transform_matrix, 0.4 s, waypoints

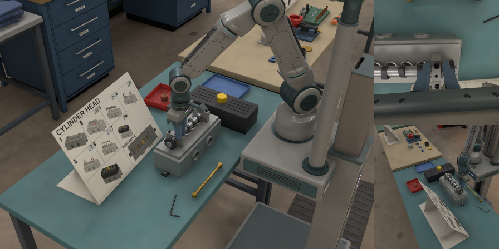R 386 286 158, 0 0 -100, -7 100 0, 22. Camera -289 1296 1144, 43 -66 -61, -84 -54 0
matrix: -0.997 -0.073 0.003 0.386 -0.073 0.997 -0.004 0.286 -0.003 -0.004 -1.000 0.158; gripper: 0.022

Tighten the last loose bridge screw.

matrix: -0.828 -0.560 0.001 0.386 -0.560 0.828 -0.006 0.285 0.002 -0.005 -1.000 0.156
